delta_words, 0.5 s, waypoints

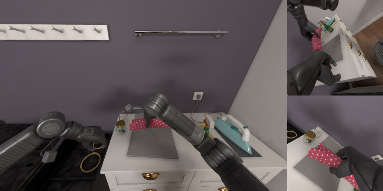R 22 381 411, 0 100 1, -7 -1 100, 25, tips 18 32 125, 21 72 126, 4 71 125, -13 68 122, -28 75 109. L -216 428 299, -5 98 17, -96 0 -28, 17, tips 15 -24 124, 15 -69 125, 6 -43 74, -10 -40 66, -22 -40 60. Base. Camera 821, 0 44 90, 100 0 0

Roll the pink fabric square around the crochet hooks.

R away 1 close 1t500501500i500500500m500500501r500499500l501501500 L away 1 tipaway 0 open 1t500500500i500500500m500500499r500500500l501500499 B519502498
